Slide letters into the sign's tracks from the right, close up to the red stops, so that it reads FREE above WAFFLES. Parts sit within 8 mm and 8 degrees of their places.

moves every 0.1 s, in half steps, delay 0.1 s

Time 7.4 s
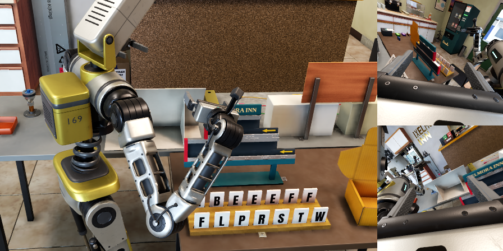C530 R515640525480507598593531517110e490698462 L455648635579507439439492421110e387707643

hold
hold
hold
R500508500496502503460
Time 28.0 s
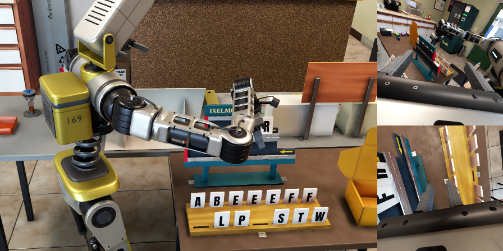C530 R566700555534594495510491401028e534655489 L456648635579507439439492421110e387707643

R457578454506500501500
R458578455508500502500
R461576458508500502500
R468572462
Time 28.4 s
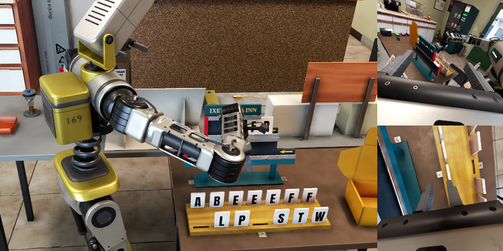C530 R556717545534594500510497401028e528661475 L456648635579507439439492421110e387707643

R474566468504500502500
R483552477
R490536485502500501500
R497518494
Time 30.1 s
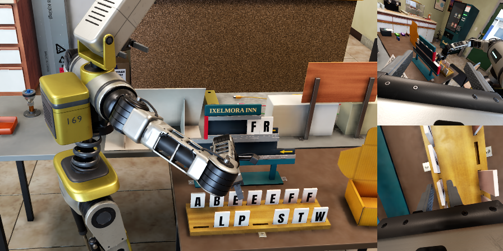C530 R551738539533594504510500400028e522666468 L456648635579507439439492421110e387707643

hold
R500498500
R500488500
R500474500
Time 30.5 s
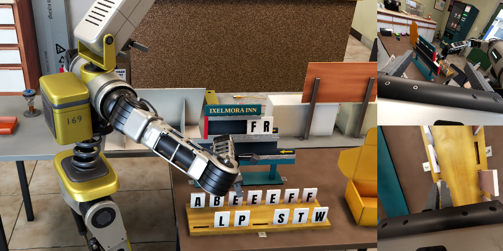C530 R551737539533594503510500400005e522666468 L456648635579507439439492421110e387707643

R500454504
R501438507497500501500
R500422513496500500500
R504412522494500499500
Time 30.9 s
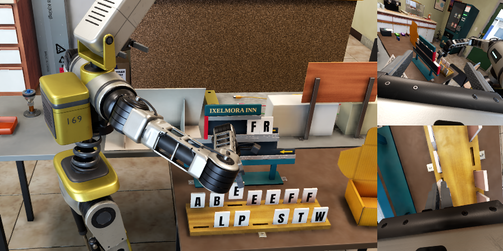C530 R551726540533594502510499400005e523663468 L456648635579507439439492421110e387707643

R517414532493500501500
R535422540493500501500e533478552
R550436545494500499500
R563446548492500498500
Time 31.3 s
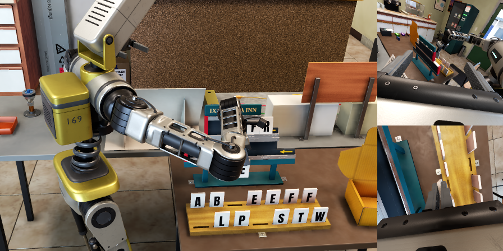C530 R557708547533594498510494401005e528659475 L456648635579507439439492421110e387707643

R568452550492500498500
R570452551494500499500
R569454549495500497500
R569452549495500497500
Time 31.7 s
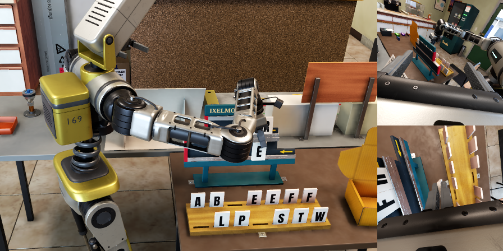C530 R571697558533594493510489401005e535655491 L456648635579507439439492421110e387707643

R571452550494500499500
R568454550494500499500
R565460553493500496500
R557470558493500496500
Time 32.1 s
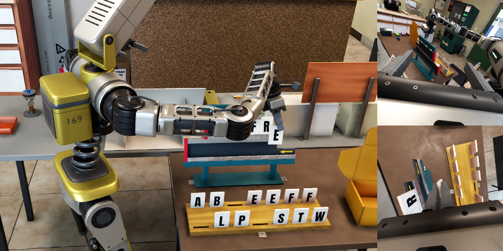C530 R586687569534593488509484402005e537649509 L456648635579507439439492421110e387707643

R538488564495500497500
R521506566495500497500
R510514553
R503512536
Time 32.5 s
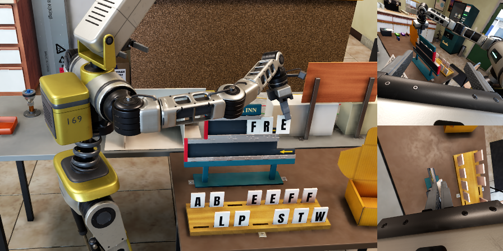C530 R593685583534593484509479403005e534644531 L456648635579507439439492421110e387707643

R502506517
hold
hold
hold
R498506512500498500500
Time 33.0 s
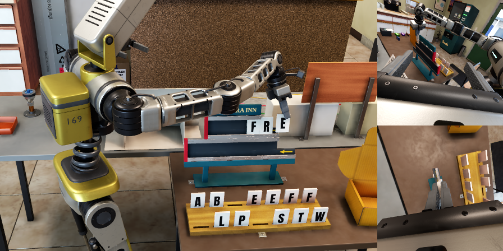C530 R594686586535592484509479403005e531644538 L456648635579507439439492421110e387707643

R494512524
R496514520
R499516511
R499518502
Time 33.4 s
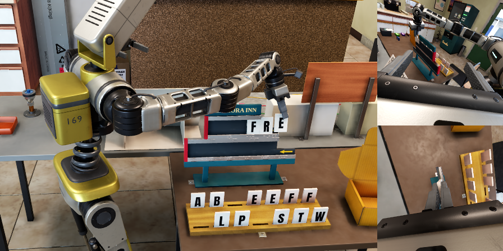C530 R593688590535592484510479403005e530645542 L455648635579507439439492421110e387707643

R496518495
R484512496
R472504496
R463502496
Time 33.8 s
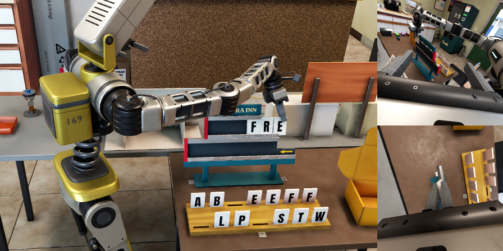C530 R592691589536592484510479403005e531647539 L456648635579507439439492421110e387707643

R457502495
R457502495
R464502494
R477502497
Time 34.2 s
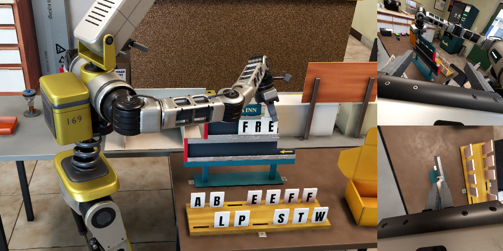C530 R583691589536592484510479403005e534648532 L455648635579507439439492421110e387707643

R489502499499500502523
hold
R500502500
R500500500
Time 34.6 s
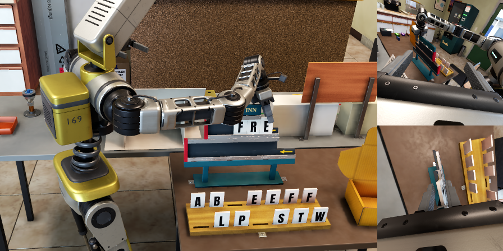C530 R580692588535592484510479403028e534649530 L455648635579507439439492421110e387707643

hold
hold
hold
R501488503
R504474505
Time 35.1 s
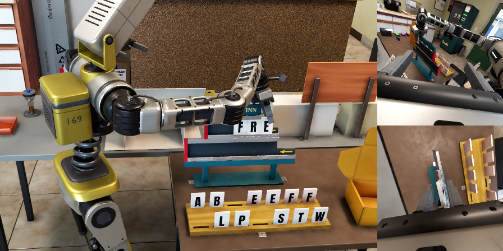C530 R580692588535592484510479403028e534649530 L456648635579507439439492421110e387707643

R505460507
R504452500
R505454466503500499500
R504466429507500499500
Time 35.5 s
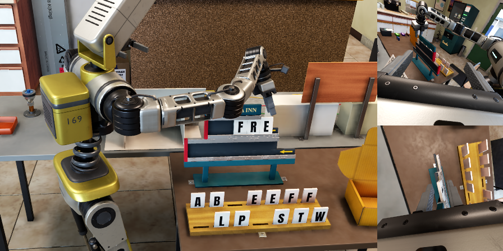C530 R580682588535592484510479403028e534645532 L455648635579507439439492421110e387707643

R498486408509500500500
R489510403508500502500
R481542417506500501500
R479570434506500501500
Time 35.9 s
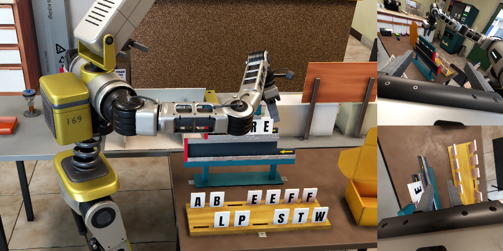C530 R579681568535593490510485402028e537646510 L455648635579507439439492421110e387707643

R478586445508500502500
R478590447509500500500
R479592450509500500500
R479592450508500502500
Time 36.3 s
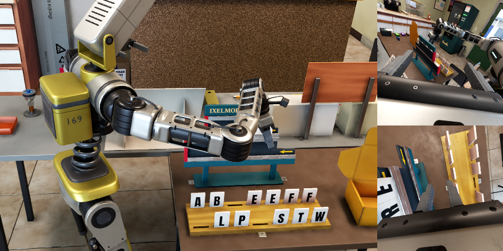C530 R574700556535593496510492401028e535655492 L456648635579507439439492421110e387707643

R478592452508500502500
R478590452509500500500
R483584456506500501500
R488574464504500500500
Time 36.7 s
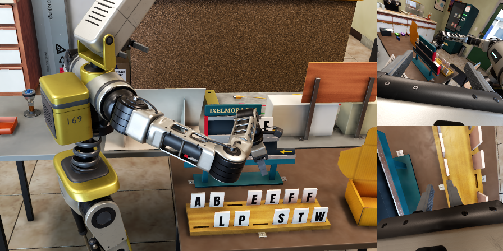C530 R570720545535594502510498401028e529662478 L455648635579507439439492421110e387707643

R491556475504500500500
R493538483
R498520492
hold
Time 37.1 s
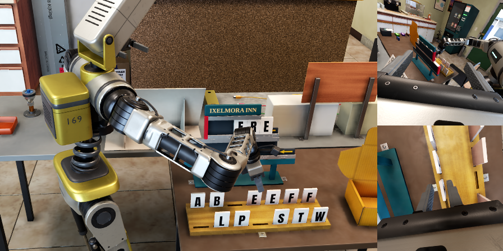C530 R568731540534594504510500401028e525665472 L455648634579507439439492421110e387707643

hold
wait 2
R500508500
R500516500e503498504
R498524499
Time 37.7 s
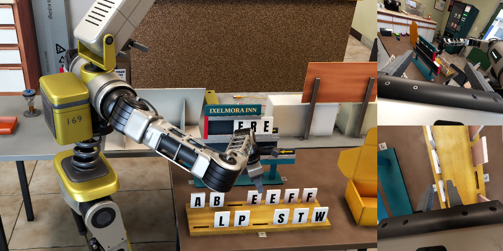C530 R568732540534594504510500401028e525666472 L455648635579507439439492421110e387707643

R498526499
R498520499
R500510500
hold
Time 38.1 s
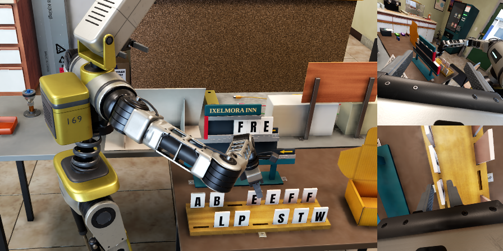C530 R568737540534594504510500401028e525666473 L456648635579507439439492421110e387707643

hold
R500500500500500500471
hold
hold
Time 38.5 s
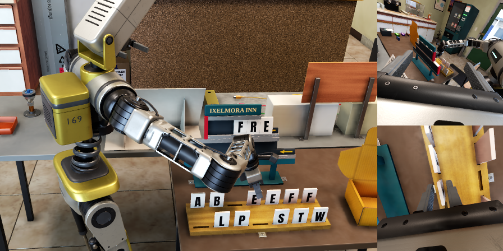C530 R568738540534594504510500401013e525667473 L456648635579507439439492421110e387707643

hold
R500498500
R500486500
R500472500
R501454503
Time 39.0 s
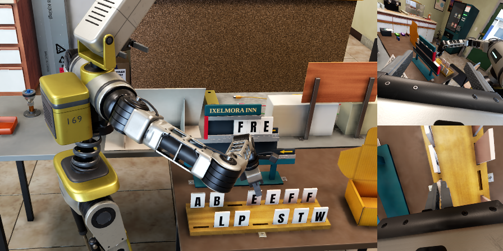C530 R568736540534594504510500401005e525666473 L456648635579507439439492421110e387707643

R501438507497500501500
R499422515495500502500
R501412523493500501500
R511412533492500498500
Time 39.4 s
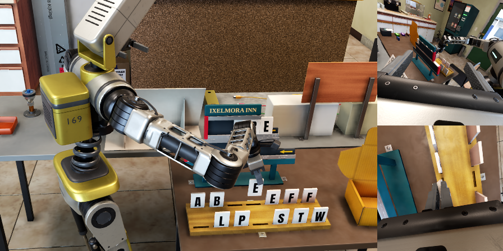C530 R568723542534594502510498401005e526662473 L456648634579507439439492421110e387707643

R523420542492500498500
R536428551491500500500
R547436557491500500500
R550440559494500499500e526472582
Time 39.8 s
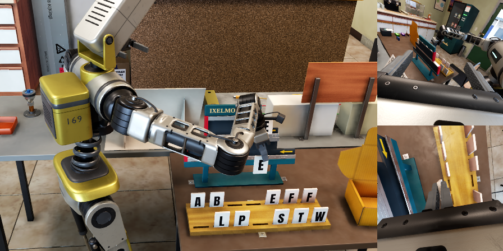C530 R572705551535594496511492401005e532658484 L455648634579507439439492421110e387707643

R551442557494500499500e520468581
R551442557492500498500e516462588
R550444559492500498500e508466591
R548448562493500496500e502466597
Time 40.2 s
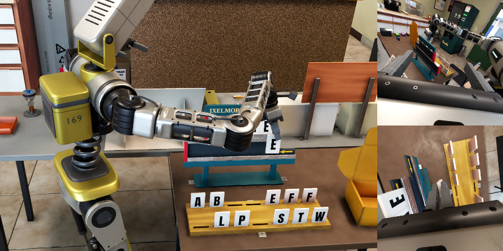C530 R583692564535593491510486401005e537651503 L456648634579507439439492421110e387707643

R543460564493500496500
R530484566494500499500
R518504569495500497500
R507514554
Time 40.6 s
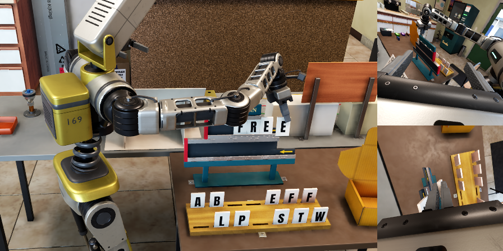C530 R592684578535593486510481402005e536645525 L456648635579507439439492421110e387707644

R503512536
R502506517500500500500
hold
R500500500
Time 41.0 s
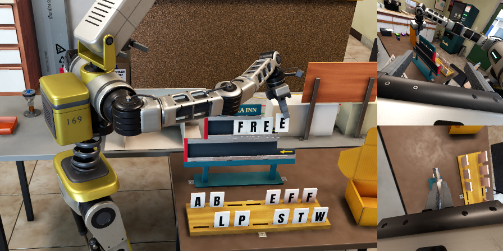C530 R593686586536592484510479403005e532644537 L456648635579507439439492421110e387707643

hold
R499502502
R499506511
R497510519
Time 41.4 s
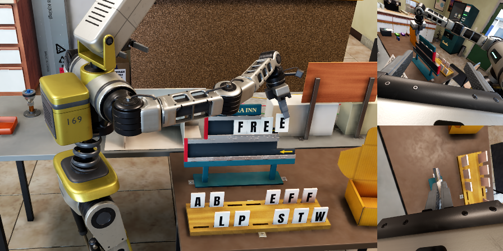C530 R593686587536592484510479403005e532644537 L456648635579507439439492421110e387707643

R496514516
R498516508
R499518502
R496518498
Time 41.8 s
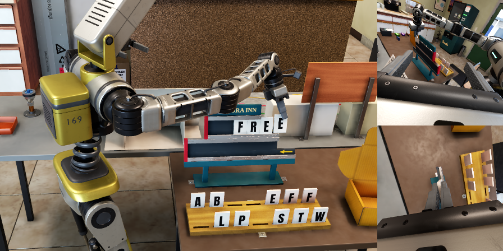C530 R593689590536592484510479403005e530645540 L455648635579507439439492421110e387707643

R486510497
R472502496
R463502496
R460502494
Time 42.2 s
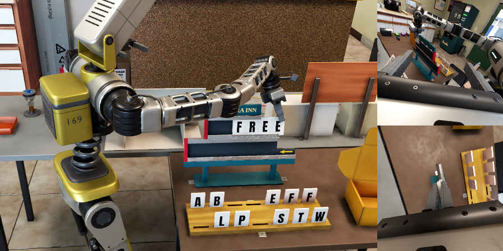C530 R589691589537592484510479403005e532647537 L456648635579507439439492421110e387707643

R460502494
R464502494
R477502497
R488502501502502501523
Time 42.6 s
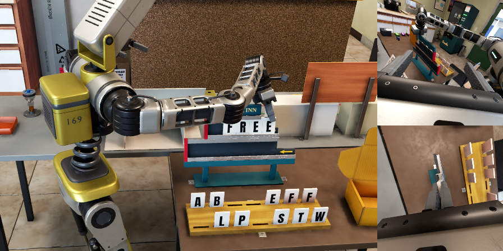C530 R580691588536592484510479403005e534649530 L455648635579507439439492421110e387707643

hold
R500502500500500500500
hold
hold
R500498500
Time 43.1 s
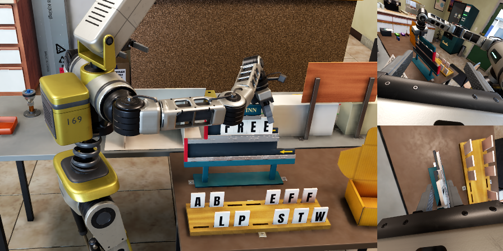C530 R579692588536592484510480403028e534649529 L456648635579507439439492421110e387707643

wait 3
R511500501499500502500
R520502502498500504500
R529502502499500506500
R535500503499500506500
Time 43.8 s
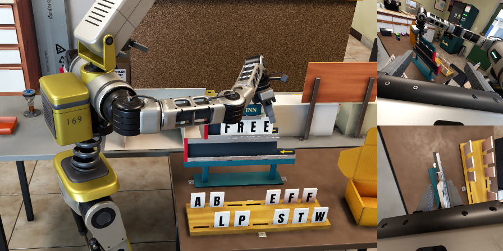C530 R582692588535592484510479403028e534649531 L455648635579507439439492421110e387707643

R532500504500502504500
R523502503
R512500502500500500500
hold
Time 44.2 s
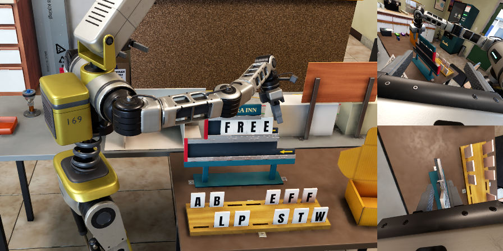C530 R588692589531594483510479403028e531647538 L456648635579507439439492421110e387707643

hold
R500500500500500500471
hold
hold
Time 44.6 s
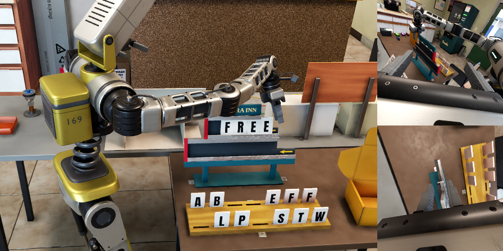C530 R589692589531593483510479403013e531647539 L455648635579507439439492421110e387707643

hold
R498500499499500502500
R488504498499502511500
R472508496498504520500
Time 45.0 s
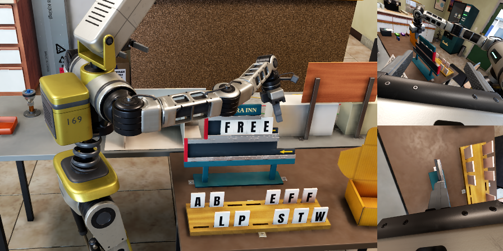C530 R588692589530594483510479403000e531647539 L456648635579507439439492421110e387707643

R464510494497506526500
R460512494497506530500
R458512493497506530500
R459510492496506528500
